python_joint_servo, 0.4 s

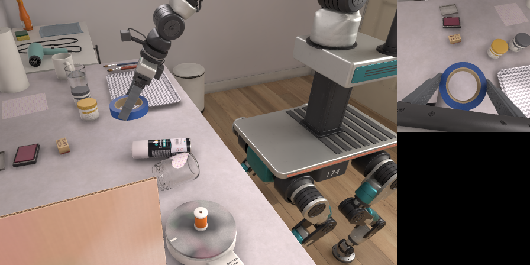R joints -12 50 -16 91 5 12 18, 697 -40 875, 47 -16 -87, -32 -95 0, 109. Torso joints 215. Camera 783 791 1326, -29 -77 -56, -93 36 -1
arm.servo_j([-0.209, 0.875, -0.287, 1.591, 0.094, 0.207, 0.320])
arm.gripper.move(0.109)
torso.move(0.215)

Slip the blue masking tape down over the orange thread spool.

arm.servo_j([-0.528, 0.871, -0.448, 1.610, 0.129, 0.276, 0.518])
arm.gripper.move(0.099)
